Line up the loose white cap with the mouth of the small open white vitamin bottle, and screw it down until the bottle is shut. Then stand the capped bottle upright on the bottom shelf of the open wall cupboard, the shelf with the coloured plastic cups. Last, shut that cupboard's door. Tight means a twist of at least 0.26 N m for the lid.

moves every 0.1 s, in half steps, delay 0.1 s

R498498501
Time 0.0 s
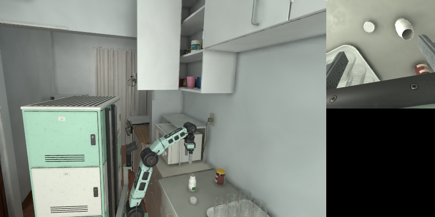C510 R546641527500600500492500600110e477626502

R499506498500492500500
R502516495500482500500
R507538490500458500500
R512560483500434500500
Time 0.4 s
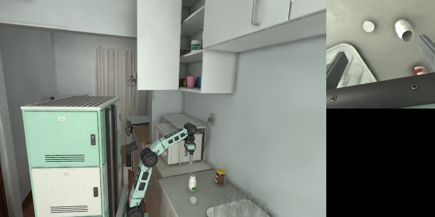C510 R546643526500600500484500599110e477626502

R518586476500410500500
R520600473500394500462
R520610473500382500500
R520614473499378498500
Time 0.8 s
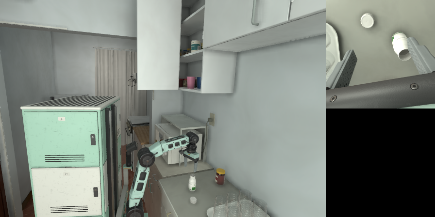C510 R550660522499600500430500572072e472625499

R519614474501378497500
R517614474502380499500
R516608477500384500500
R516600482499394498500
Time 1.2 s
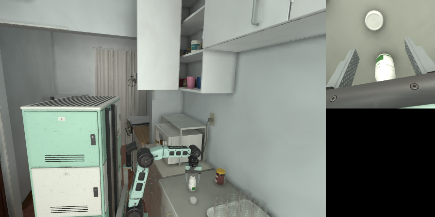C510 R554683517500600501400500499072e471625498

R511576486499418498500
R507550490500444500500
R502524495500470500500
R500510500
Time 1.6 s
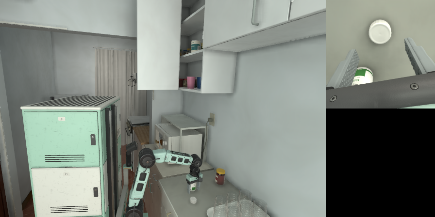C510 R556697514500600500413500450072e474625497

R498502501499496498500
hold
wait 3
R498496501
R496496502
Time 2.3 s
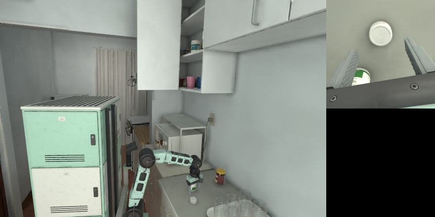C510 R557698514500600500415500448072e474625497

hold
hold
hold
R498510501500500500495
R500524500
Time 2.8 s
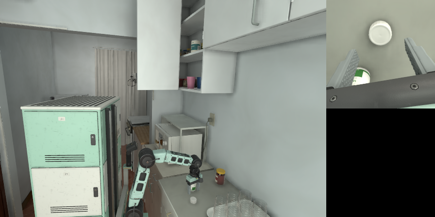C510 R556697514500600500415500448072e473625497

R499546498
R499560498
R497564499
R497556499
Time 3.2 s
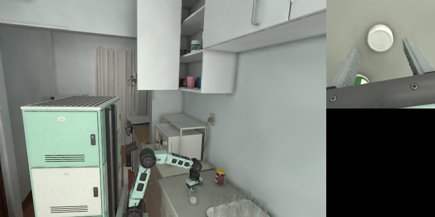C510 R556705514500600500415500448067e475626498

R497540499
R500526500500500500460
R498512501500500500460
R498506501500500500490
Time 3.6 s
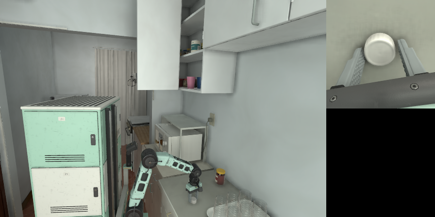C510 R556714513500600500415500448045e478626498

R498506501500500500490
R498504501500500500490
R498494501500498500500
R499478503500492500500
R498448505500482500500
R499420512500472500500
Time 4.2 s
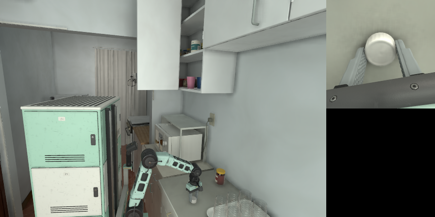C510 R557712514500600500417500445045e477626498

R500398520500460500500
R502388528500452500500
R504382536500446500500
R504386542500444500500
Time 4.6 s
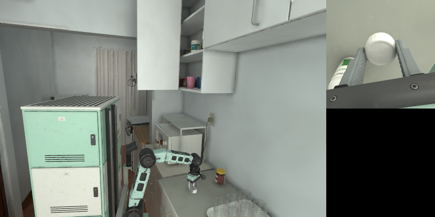C510 R557692517500600500435500424045e474625498

R505400553500442500500
R505416564500440500500
R509436580500440500500
R511452590500440500500
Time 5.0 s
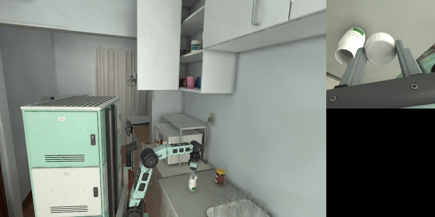C510 R558674528500600500469500405045e477626499

R510466588500444500500
R508474578500450500500
R505482557500464500500
R502488541500478500500
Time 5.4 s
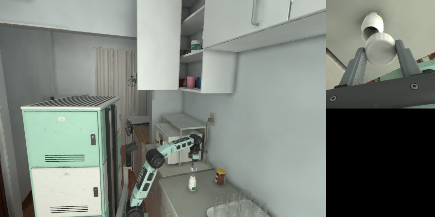C510 R560667544500600500504500400045e486629504

R500494520502490499500
hold
hold
hold
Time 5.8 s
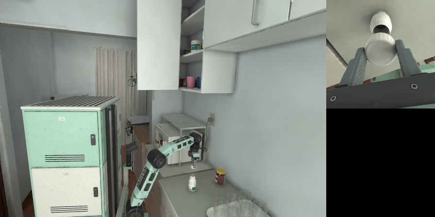C510 R561666548500600500511500401045e489631506

R497512499498500505500
R496528502499500512500
R501550502498500519500
R503560501498500525500
R503560501496500529500
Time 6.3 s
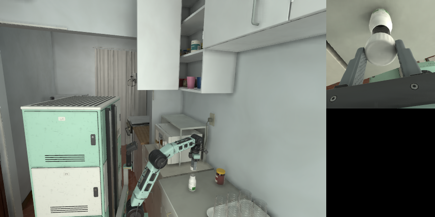C510 R561671548494600500511500401045e492632507

R500544500496500529500
R498530501498500519500
R498522501
R496514500
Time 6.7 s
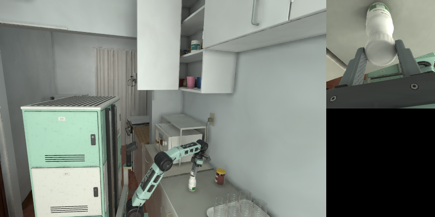C510 R561681548476597497511500401045e501637509

R493508499
R493502499
R491500500
R491498500500500496500
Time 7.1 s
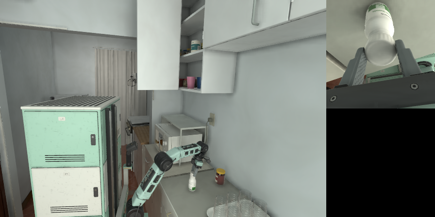C510 R561683548476597497511500401045e501636508

R491498500500500491500
R494500501502500481500
R496502500503500474500
R496502500503500470500
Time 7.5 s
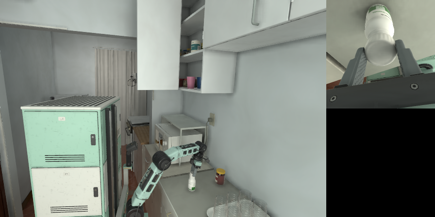C510 R560684548481598498511500401045e496634507

R497502499504500471500
R501502502502500481500
R503504501500500491500
R501514502
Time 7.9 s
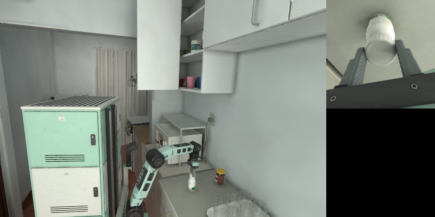C510 R559684547498600500511500401045e486629504

R500520500
R498516501
hold
hold
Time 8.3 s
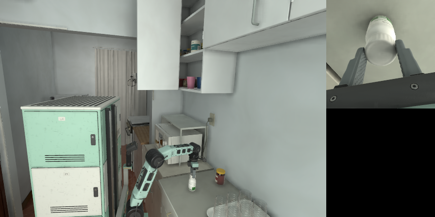C510 R560687547500600500511500401045e486629504

R498516501500516500500
R498526501500536500500
R498528501500572500500
R501528502501602502500
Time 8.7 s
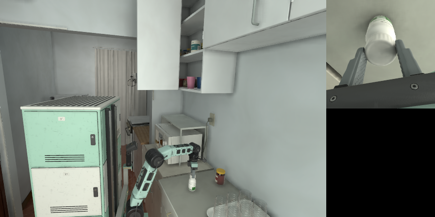C510 R560687547501600500496500400045e486629505

R501528502501622502500
R501528502500626500500
R503526501500626500500
R502526499500628500500
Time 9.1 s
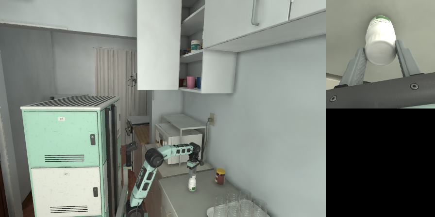C510 R560687547500600500434500424045e485629506

R502526499500628500500
R502526499500628500500
R502526499500628500500
R502524499500626500500
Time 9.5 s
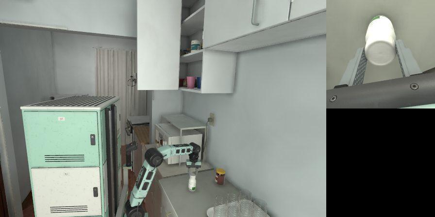C510 R560687547500600500400500509045e485629508

R503524496500626500500
R503524496500626500500
R501524497500628500500
R499524498500628500500
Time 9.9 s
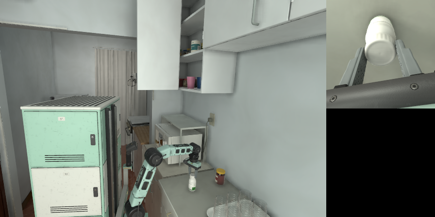C510 R560687547500600500440500580045e484629509

R498524496500628500500
R498524496500628500500
R498522496498628501500e494500516
R499522498499626503500
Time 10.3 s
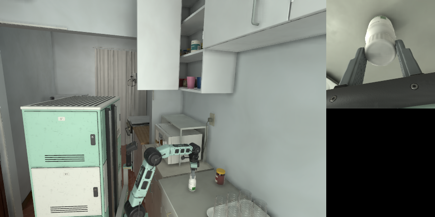C510 R560687547501600501509499600045e483629510

R497522499499626503500
R497522499498618501500
R497522499498582501500
hold
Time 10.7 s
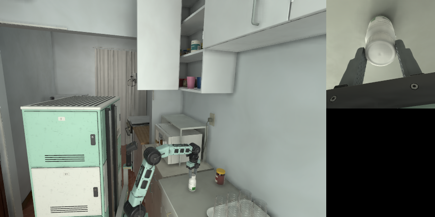C510 R560688547501600501584499555045e482629512

hold
R497520499498502501500
hold
hold
hold
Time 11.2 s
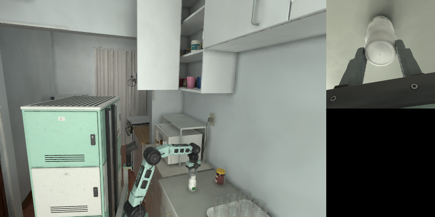C510 R560688547501600500588499548045e481629513

R497530499
R497540499499502503500
R497548499499516503500
R497554499499532503500
R497556499499544503500
R497556499499552503500
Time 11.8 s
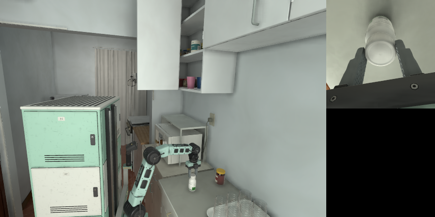C510 R560688547501600501593498536045e481629513

R498556501499554503500
R498556501497556504500
R498554501499556503500
R496554502499556503500
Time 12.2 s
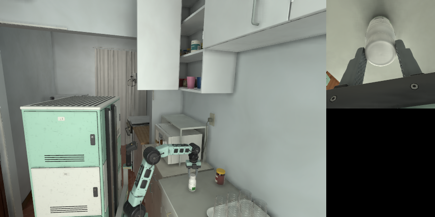C510 R560688547501600501600499506045e481629514

R497554504499558503500
R498554505499554503500
R500554504499536503500
R500554504499518503500
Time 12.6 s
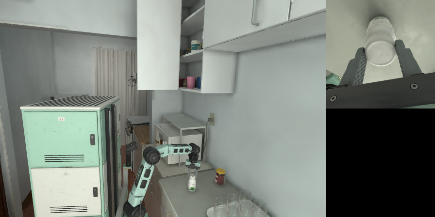C510 R560688547501600500595499467045e481629514

hold
hold
R499526503499500503500
R498504501499500503540
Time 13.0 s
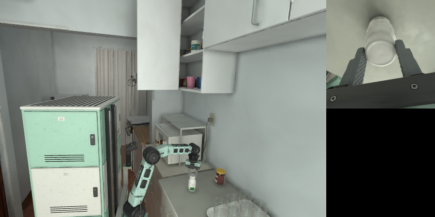C510 R560688547501600500593499464045e480629514

R497498499499500503540
R497498499501500502540
R498498501500500500540
R498498501500500500540
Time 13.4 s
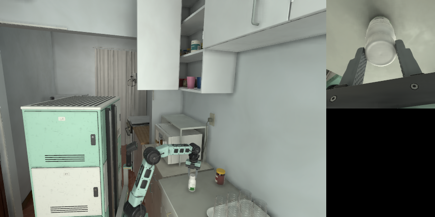C510 R560688546500600500593500464048e481629514

R496498502500500500524
hold
R498500501
R498500501500498500500
R498500501500488500500
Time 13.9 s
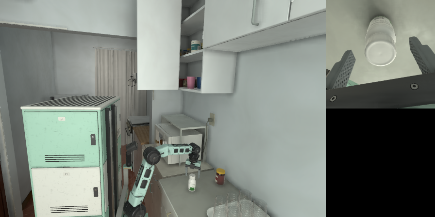C510 R559687547500600500593500464085e481629514

R498500501500470500500
R498500501500444500500
R498500501499420498500
R498500501499402498500
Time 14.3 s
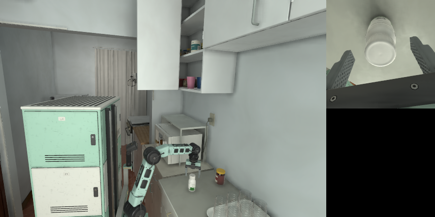C510 R560688547500600500598500482087e481629514

R499500498499396498500
R499502498497394499500
R500504500493394494500
R504510498486396484500
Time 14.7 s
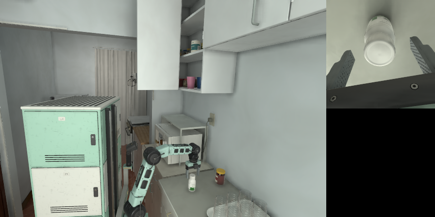C510 R560688547501600500588500547087e481629512

R505516497481400474500
R508520498480404461500
R512522501482406451500
R513522505488410446500
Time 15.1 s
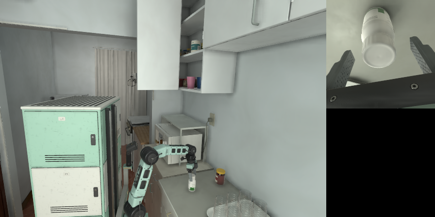C510 R561691546519598494539498592087e475627509

R513522509496412444500
R510522513505418440500
R508520512511430439500
R503514507511456457500
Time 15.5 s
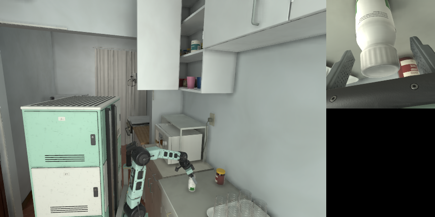C510 R564695547549587508487499599087e462623499

R502504504506482480500
hold
Re496500506
hold
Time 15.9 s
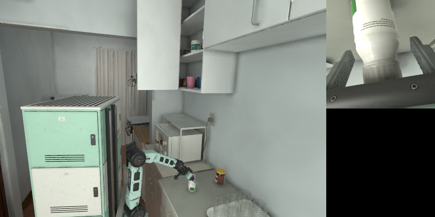C510 R564697549564572527461500592087e457623495

hold
Re497500508
hold
hold
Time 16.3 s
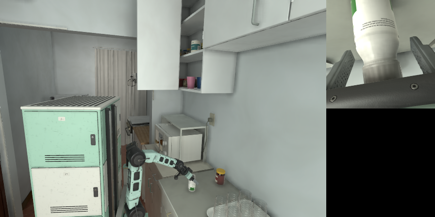C510 R564697549564572527461500592087e457623496

R502504504507498486482
R505512506516492464500
R505520506524488447500
R503518505523492450500
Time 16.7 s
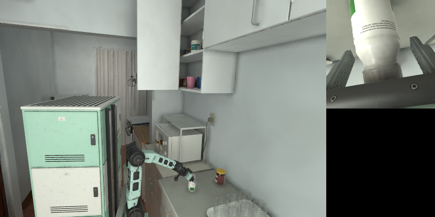C510 R565698549570564531460500591087e455623497

R504510500518498458500
R503504501510500475500
hold
hold
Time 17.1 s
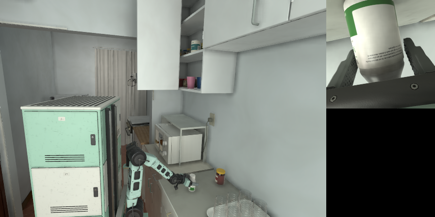C510 R566701550583538540456500590069e458623498

hold
hold
hold
R498498501500500500481
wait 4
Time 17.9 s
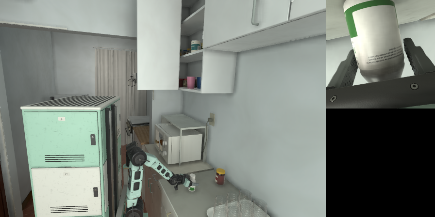C510 R566701550583538541456500590069e458623498

hold
R498494501
R498482501500500500495
R497462504
R493442510500498500500
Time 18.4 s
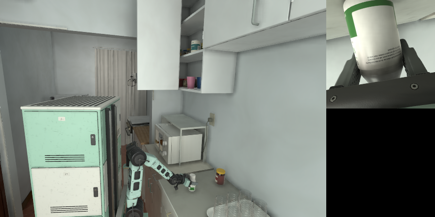C510 R566700550583538541456500590053e458623498

R486424522500494500500e452500483
R475418540500488500500e451502476
R464420559502484499500
R453428575502480499500
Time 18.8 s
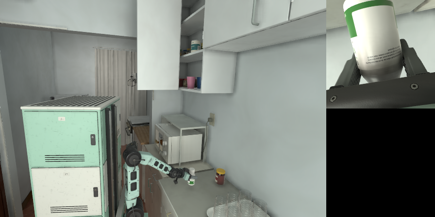C510 R565689552582538543454500589053e449623495

R448434586500478500500
R445438590500476500500
R445436590499476498500
R449432584500478500500
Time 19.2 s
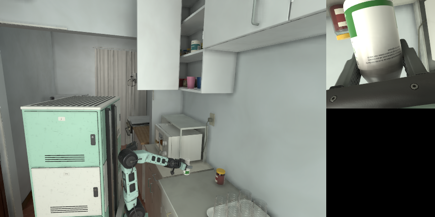C510 R555674569575538555441500581053e445624491

R456424571500484500500
R465412554
R476400538
R484386523500506500500
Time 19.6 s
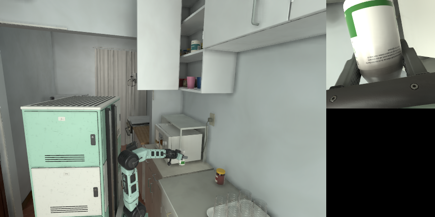C510 R546660583568538563432500574053e446624487

R490380516500510500500
R493378510502514499500
R494378511501516497500
R495380509499516498500
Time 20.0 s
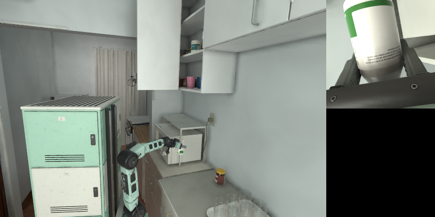C510 R544637586572538559437500577053e445624488

R495384509500516500500
R495394509500514500500
R497414508502512499500
R496440506502510499500
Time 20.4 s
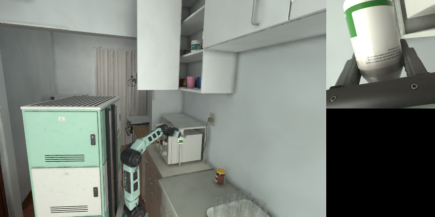C510 R543615588577538551445500584053e450623494

R496464502
hold
R498494501
hold
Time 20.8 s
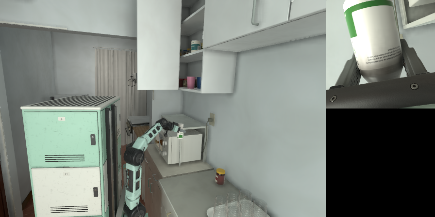C510 R543607588580537548449499586053e453623497

hold
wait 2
R498496501
R498490501e503492501
R498480501e502480499
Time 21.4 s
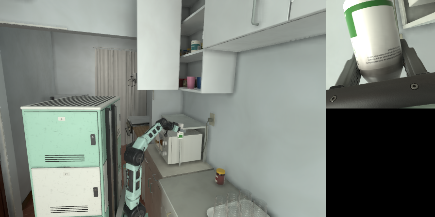C510 R543606588580537548449499586053e453623498

R498468501e500466500
R500456500e501458502
R498446501e502454504
R498440501e504452505
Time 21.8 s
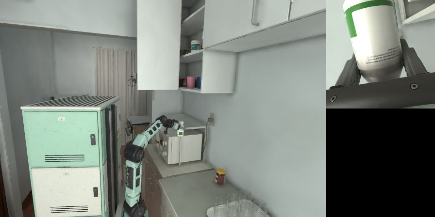C510 R543601588580537548449499586053e454618498

R497446499e504452503
R498452501e500454500
R498454501e500454500
R498452501e500454500
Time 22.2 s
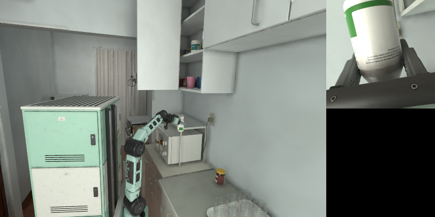C510 R543589588580537548449499586053e454609498

R498454501e500454500
R497454499e500454500
R497454499e500454500
R496454502e500454500
